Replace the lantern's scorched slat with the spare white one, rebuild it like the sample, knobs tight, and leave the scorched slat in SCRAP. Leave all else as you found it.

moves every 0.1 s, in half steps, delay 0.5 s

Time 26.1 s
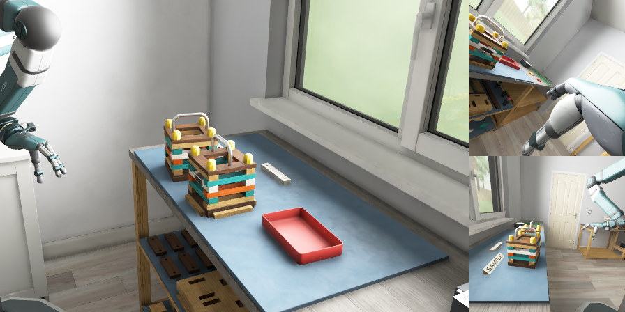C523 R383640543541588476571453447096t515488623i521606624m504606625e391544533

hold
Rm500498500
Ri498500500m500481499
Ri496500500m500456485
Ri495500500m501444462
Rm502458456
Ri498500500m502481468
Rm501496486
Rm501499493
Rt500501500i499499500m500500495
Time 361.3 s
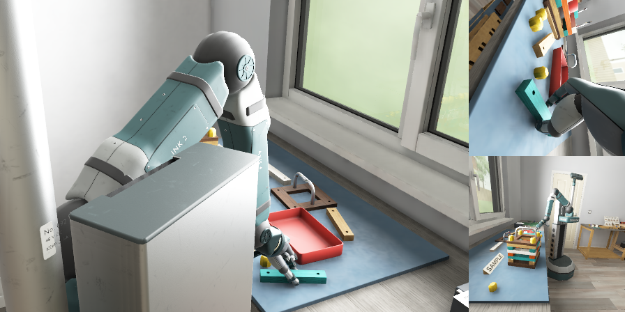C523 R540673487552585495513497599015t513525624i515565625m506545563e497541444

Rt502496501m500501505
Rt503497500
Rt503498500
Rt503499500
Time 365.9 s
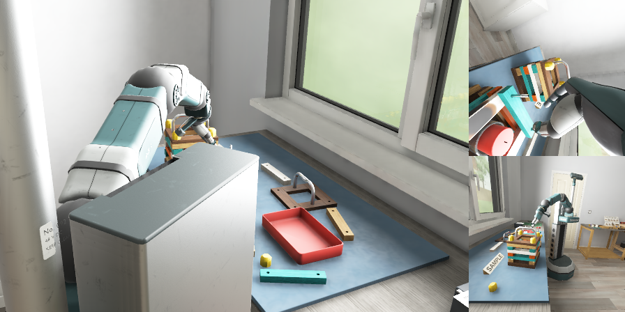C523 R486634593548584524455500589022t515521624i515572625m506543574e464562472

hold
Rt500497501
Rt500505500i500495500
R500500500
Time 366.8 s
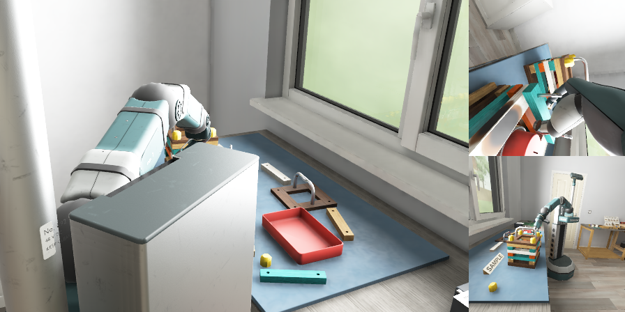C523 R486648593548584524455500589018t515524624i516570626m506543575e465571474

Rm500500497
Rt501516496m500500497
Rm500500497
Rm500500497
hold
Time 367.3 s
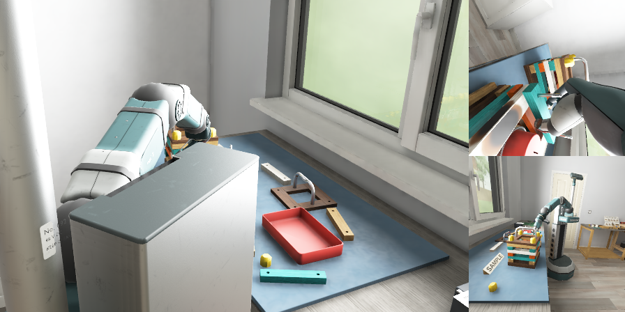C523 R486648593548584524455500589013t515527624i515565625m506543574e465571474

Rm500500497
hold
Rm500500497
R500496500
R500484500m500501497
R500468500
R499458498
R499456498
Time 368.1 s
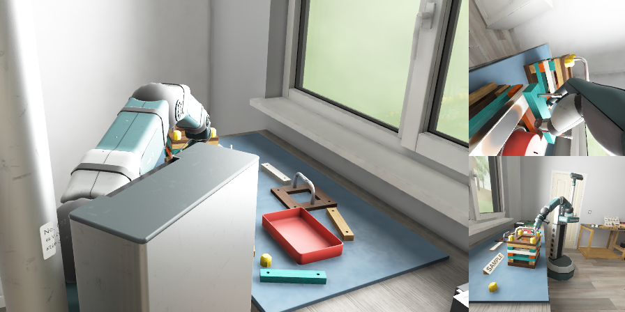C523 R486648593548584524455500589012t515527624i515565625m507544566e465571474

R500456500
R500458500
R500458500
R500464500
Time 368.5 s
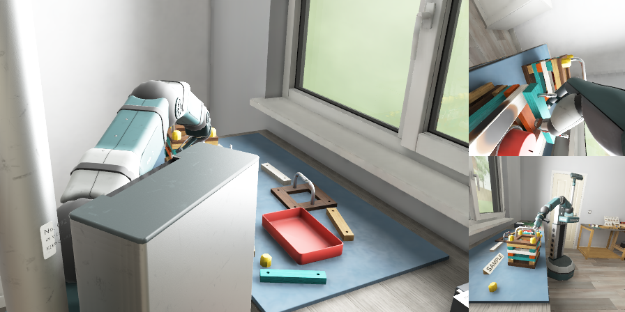C523 R486645593548584525455500589012t515527624i515565625m507544563e465569474

R500478500
hold
hold
hold
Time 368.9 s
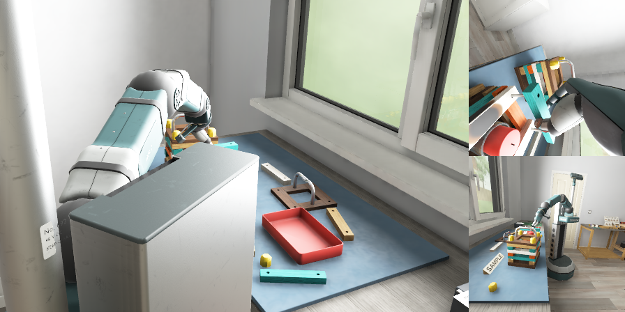C523 R486636593548584525455500589012t515527624i515565625m507545563e464564472

R495482498
R482468496500498500500
R450476491500492500500
R418496488500488500500
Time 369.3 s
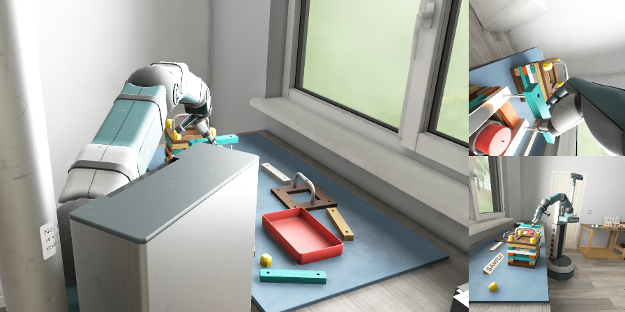C523 R486631593548584525455500589012t515527624i515565625m507545563e464562472

R399508482500486500500
R397510479500486500500
R397508474500484500500
R398508472500484500500
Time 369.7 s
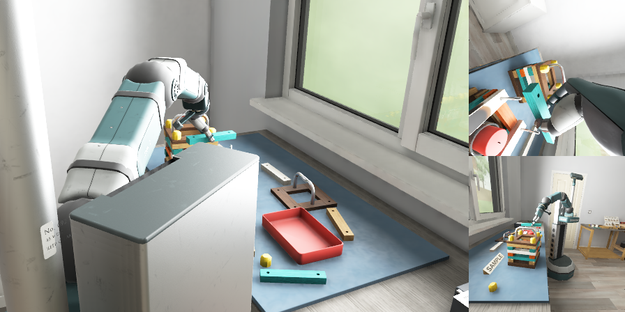C523 R483627593548584525454500589012t515527624i515565625m507545563e463560471

R399510469500484500500
R398510467498486501500
R398510464498486501500
R400510459500484500500
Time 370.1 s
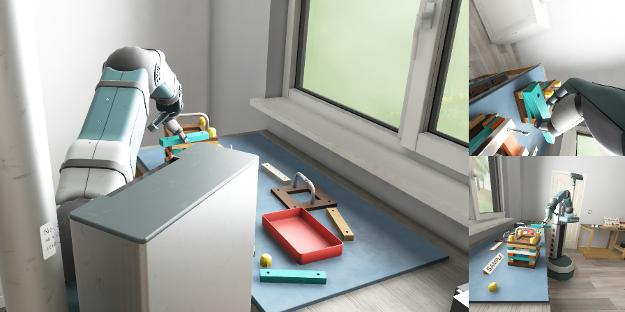C523 R462628589545584530445500583012t515527624i515565625m507545563e456553468

R403508455500484500500
R403510453500484500500
R405510452500484500500
R406510449498484501500
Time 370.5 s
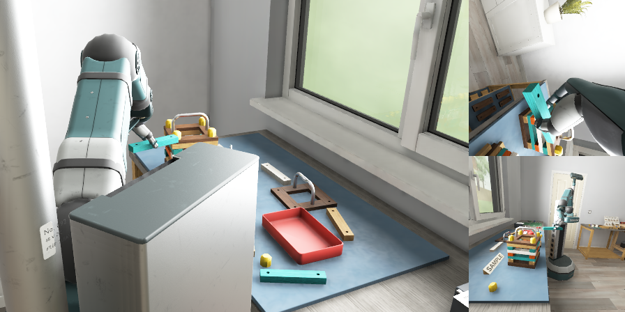C523 R441630582541584535435500576012t515527624i515565625m507545563e448547465

R408510445498484501500
R411510442500484500500
R412510439500484500500
R414510435498484501500
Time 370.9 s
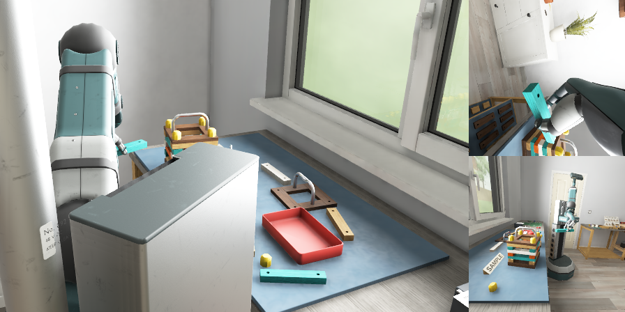C523 R420633573537584540427500568012t515527624i515565625m507545563e440542460

R417510432498484501500
R419512431500484500500
R422512429500482500500
R425510425500482500500
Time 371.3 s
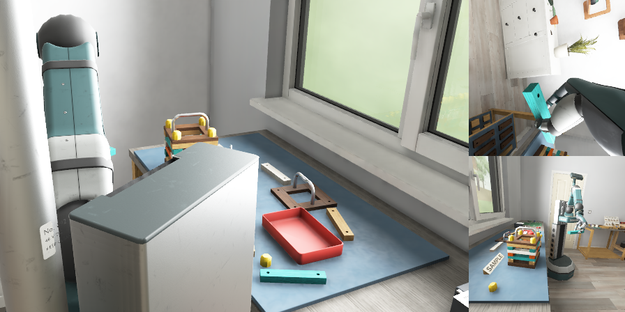C523 R401635561532584544419500559012t515527624i515565625m507545563e433538455

R427510421498484501500
R428512419498484501500
R431512417500482500500
R437512414500482500500
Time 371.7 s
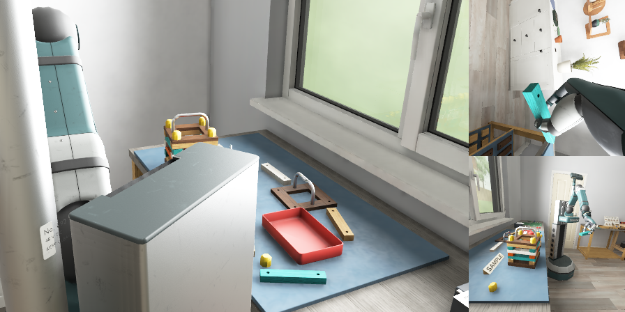C523 R383637546526584548412500548012t515527624i515565625m507545563e426535450

R441510414500482500500
R446512418500484500500
R459510434498486501500
R471506452498490501500
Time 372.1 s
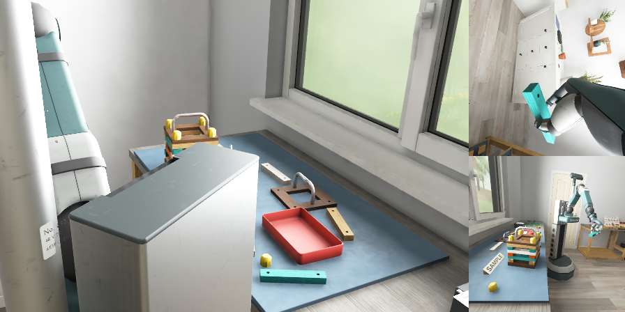C523 R368640530520584550407500536012t515527624i515565625m507545563e421532444

R486502474
R494502489
R497500499
hold
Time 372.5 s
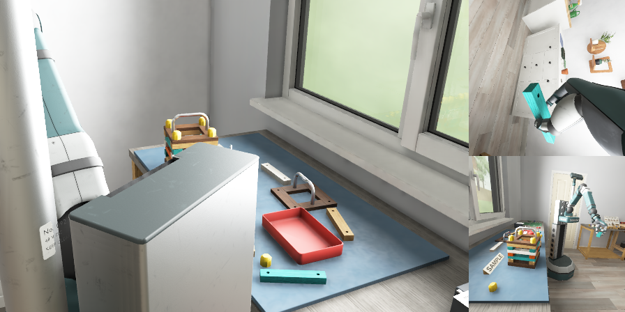C523 R356642512513584553403500524012t515527624i515565625m507545563e416530437

hold
hold
B502500498
B506500494
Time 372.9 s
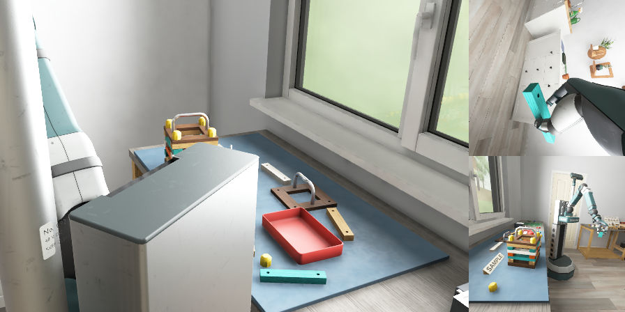C523 R353643507511584553402500521012t515527624i515565625m507545563e414529435

Rt500516496 B513500487
B521500480
B529499474
B535499467
R501502502 B541499462
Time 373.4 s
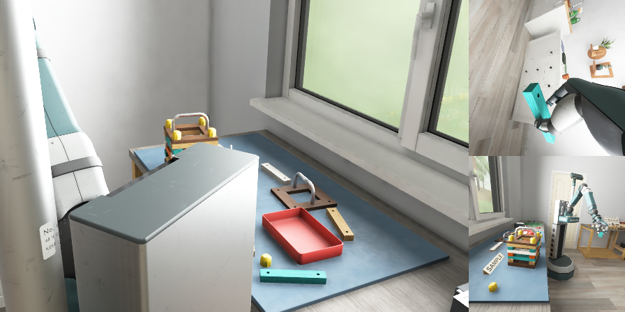C523 R353642508511584553402500521012t515527624i515565625m507545563e414529435

B547498457
R501500502 B553498452
B557497448
B561497444
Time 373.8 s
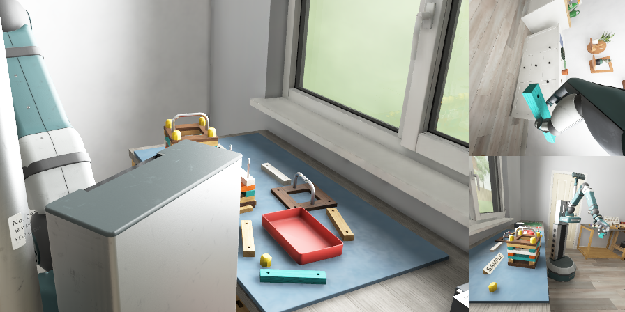C523 R353642518514584552404500527012t514527624i515565625m507545563e410529442

R501500502500500500500 B565496440
B568496438
B570496436
B572496436
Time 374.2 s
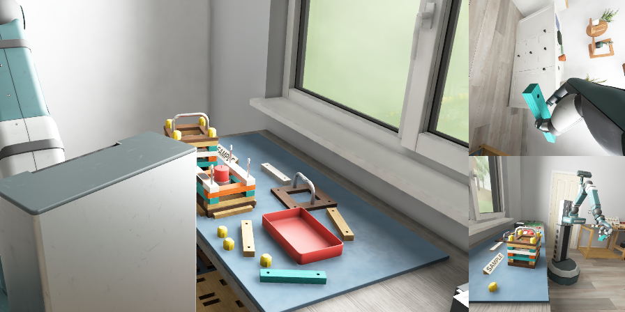C523 R354642542521584550408500539012t514527624i515565625m507545563e401529459

B572495434
B572495433
R503500501 B572495435
B571496438
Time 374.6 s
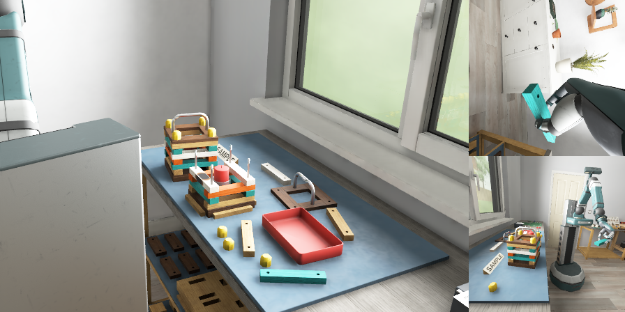C523 R361642575530584545416500555012t514527624i515565625m507545563e392529485

B568496440
B564496441
B561496443
Rt502516495 B557497449
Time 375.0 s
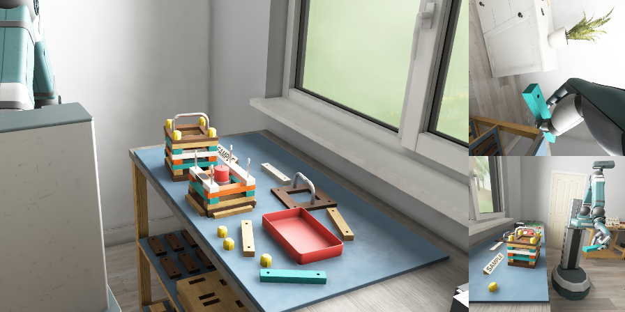C523 R375643610538584538429500571012t514527624i515565625m507545563e388529516

B552497454
B547497458
R501498497 B541498463
B535498471
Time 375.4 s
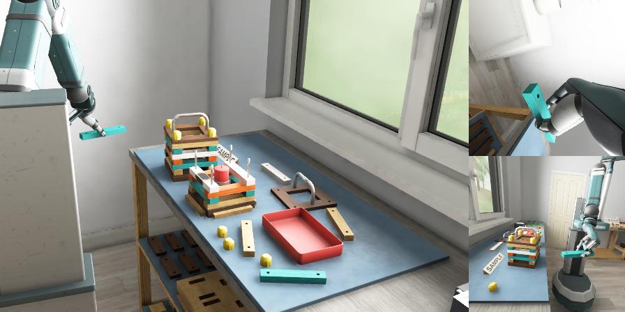C523 R395643640545584530444500583012t514527624i515565625m507545563e389529545

B528499476
R499498498 B521499482
B513499488
B506499493
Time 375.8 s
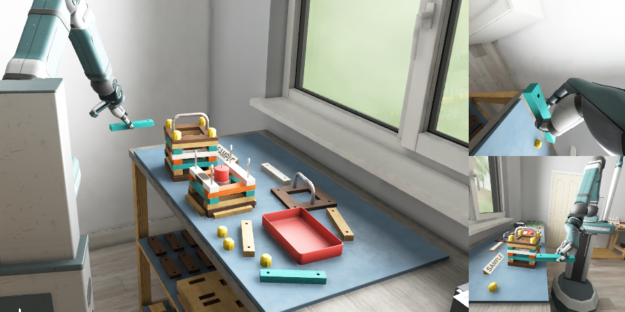C523 R414643660549584523457500590012t514528624i515565625m507545563e394529567

R499498498 B502499491
B500499477
R502500499 B500499464
B500499464
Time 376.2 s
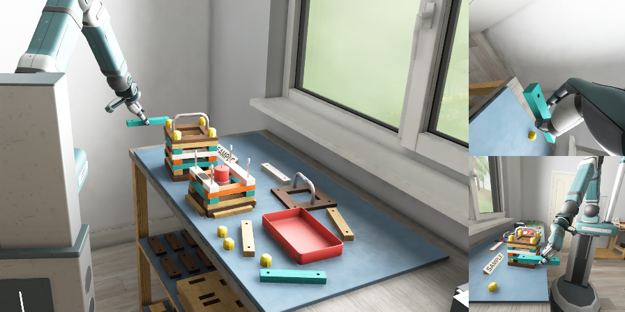C523 R425643671550584520464500593012t514528624i515565625m507545563e398529579

B500499478
hold
R498500501
hold
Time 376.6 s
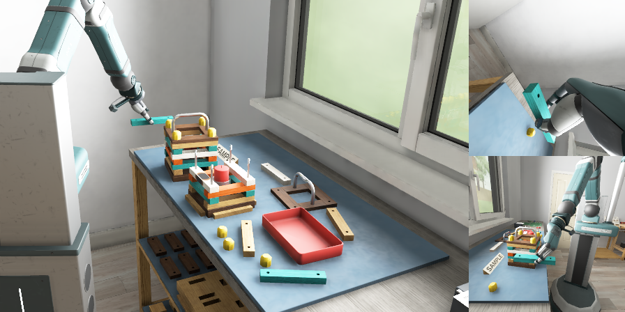C523 R430642671551584518467500594012t514528624i515565625m507545563e400529580

R500500500
hold
hold
hold
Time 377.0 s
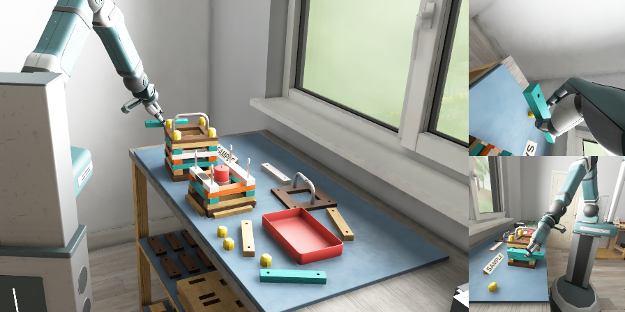C523 R441643667552584515474500596012t514528624i515565625m507545563e405529579

R500518500 B500500500
R500540500
R498562501
R498578501
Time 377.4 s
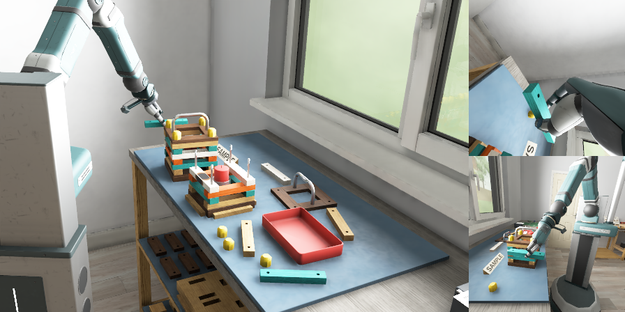C523 R441643667552584515473500596012t514528624i515565625m507545563e405529579

R498584501
R498582501
R498564501
R500546500
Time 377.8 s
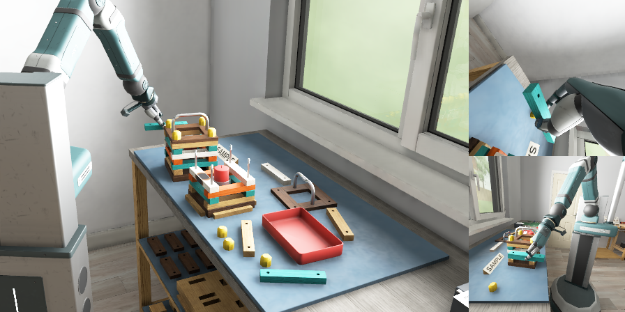C523 R441647667552584515473500596012t514528624i515565625m507545563e406531581

R500532500
R500524500t502512497i502489497
R497512499t501504499i501496499
Rt500499500i500501500
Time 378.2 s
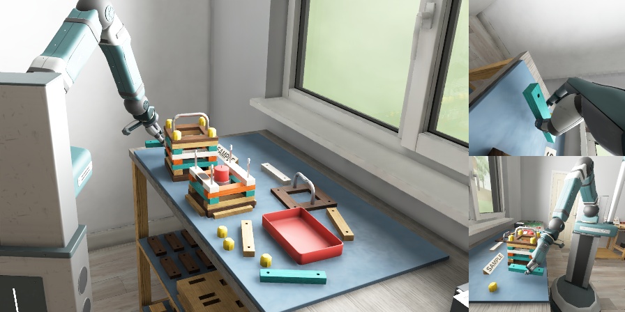C523 R440664668552584515473500596012t514528624i515565625m507545563e409542590

Rt500497500i500503500
Rt500495500i500505500
Rt500494500i500507500m500499505
Ri500505500m500500506
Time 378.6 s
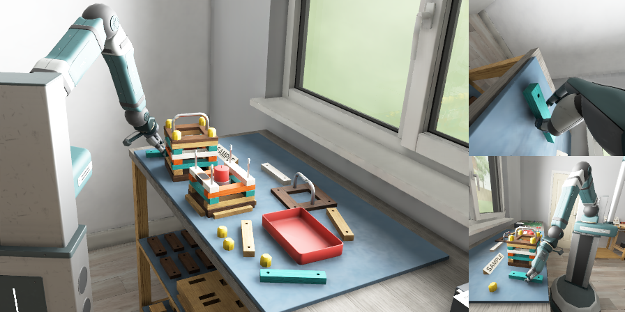C523 R441672668552584515473500596012t515528624i515565625m507545563e410548594

Rt500498500i500502500m500501507
Rm500500506
Rm500499505
hold
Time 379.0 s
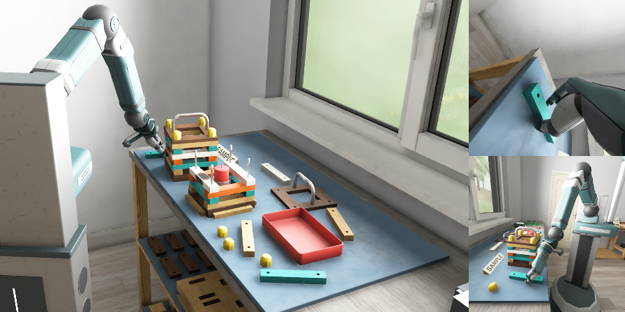C523 R440672667552584515473500596017t515524624i515568625m507545563e410548594

hold
R500478500
R500452500
R500426500m500500501
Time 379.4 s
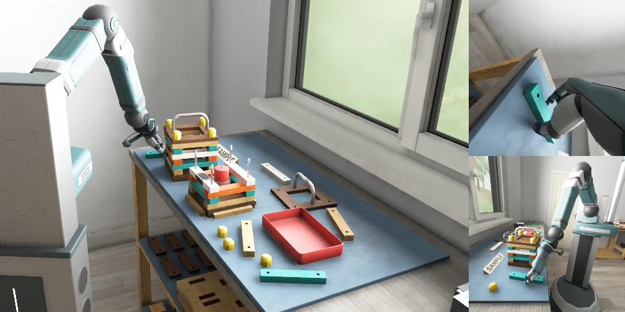C523 R440672667552584515473500596023t515520624i515573625m507545571e410548594

R500406500
R502396499
R502392499
R504392498
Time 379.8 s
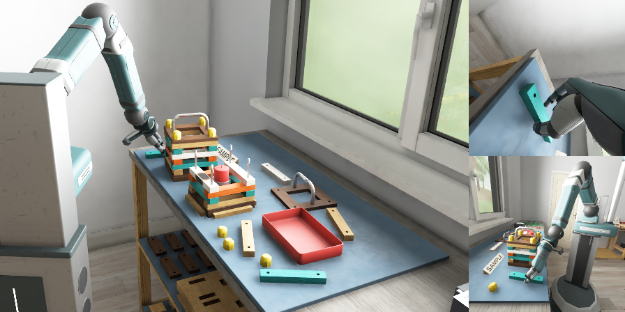C523 R440669668552584515473500596023t515520624i515573625m507543573e410547594

R507394496498502501500
R519398485499508503500
R534404470501514506500
R549424452501522511500
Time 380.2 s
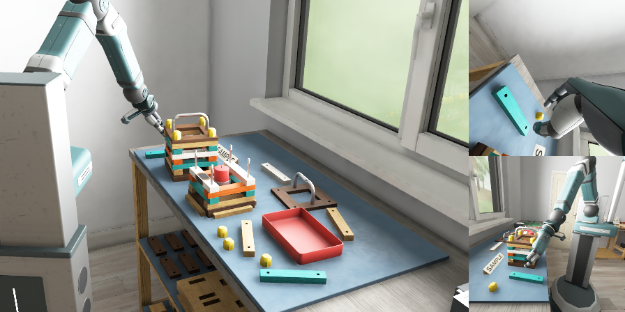C523 R440649667552584515473499596023t515520624i515573625m507543574e406534584

R560444440502528512500
R564466430503532514500
R566484425503532514500
R564498421503532514500
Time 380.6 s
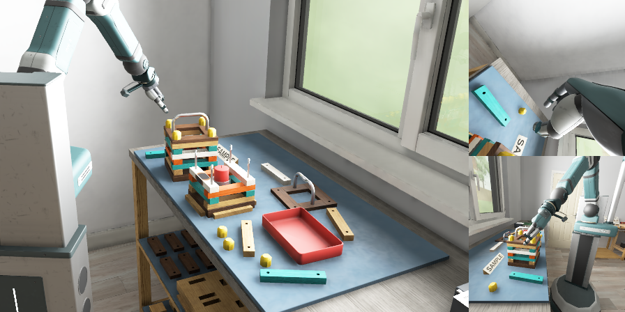C523 R443626665551585513477499597023t515520624i515573625m507543574e403522571

R561506421503534514500
R558510418505534513500
R555512417505534513500
R550512416505534513500
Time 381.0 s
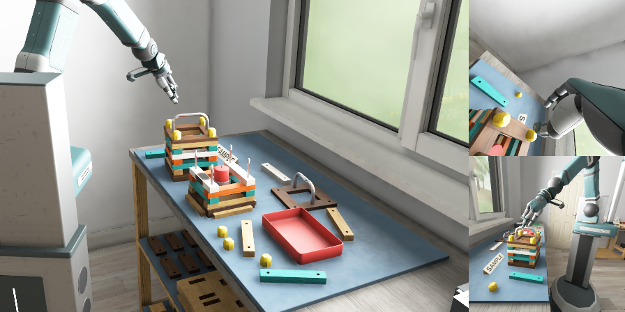C523 R455616652544590505498496600023t515520624i515573625m507543574e402516559

R545512416504534511500
R541510413506532511500
R537512414506534511500
R533512415507534512500
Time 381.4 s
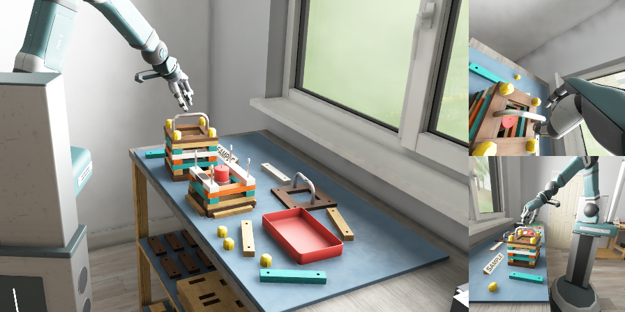C523 R466617635535594498523493597023t515520624i515573625m507543574e404514552

R531510415507534512500
R525510413506534511500
R521510413508534510500
R519512414508534510500
